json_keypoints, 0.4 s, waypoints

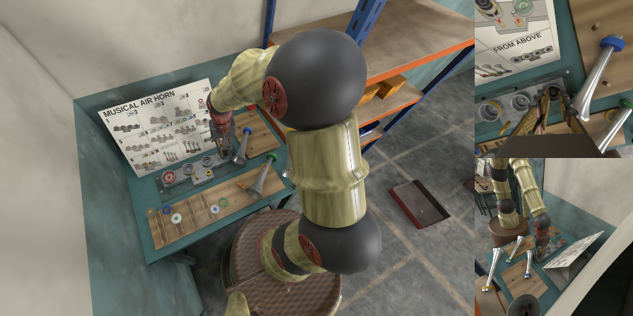R 483 37 66, 0 0 -100, -20 -98 0, 21. Camera 38 166 778, 47 -20 -86, -39 -92 0
{"arm": {"points": [482.7, 36.9, 185.9, 486.8, 57.5, 66.0, 478.6, 17.2, 65.9]}}

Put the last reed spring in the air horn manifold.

{"arm": {"points": [474.4, 33.9, 235.9, 478.4, 55.6, 115.9, 470.8, 12.2, 115.9]}}
